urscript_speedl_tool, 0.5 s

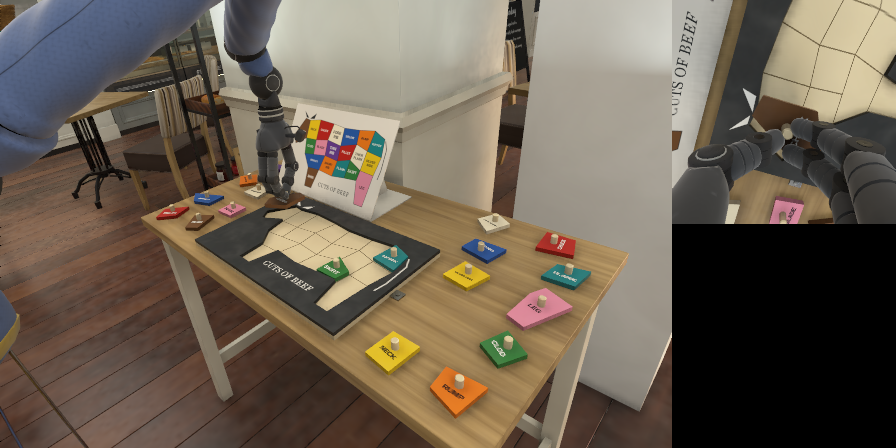R -180 438 974, 0 100 -6, -49 -5 -87, 1, tips 0 -11 177, 15 16 179, -15 9 177. Base. Camera 529, -5 49 87, 100 10 0

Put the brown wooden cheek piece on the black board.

speedl(in_tool([-0.048, -0.021, 0.051, 0.00, 0.00, -0.02]), a=5)
rq_move(254)
set_thumb([0.000, 0.000, 0.000])
set_index([0.000, 0.000, 0.000])
set_middle([0.000, 0.000, 0.000])
set_base([0.000, 0.000, 0.000])
